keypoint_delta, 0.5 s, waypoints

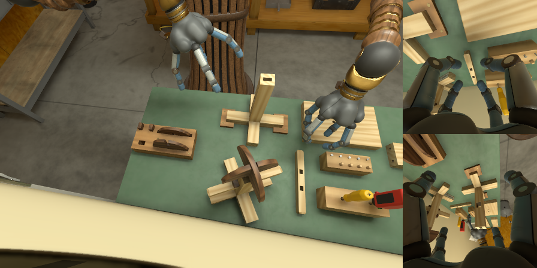R -18 508 459, 38 89 -25, 90 -30 30, 195, tips 0 -108 179, 109 0 179, 0 109 178, -109 0 178. L 352 659 272, -14 94 -30, 90 24 35, 68, tips 0 47 179, 40 0 179, 0 -40 179, -40 0 179. Base. Camera 802, -8 91 41, 100 8 0

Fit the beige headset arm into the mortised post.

R395534540558504478512463544t500499500i501500500m500501500r499500500 L464536456498495515547512502t500492498i493500498m500507498r507500498 B500499500
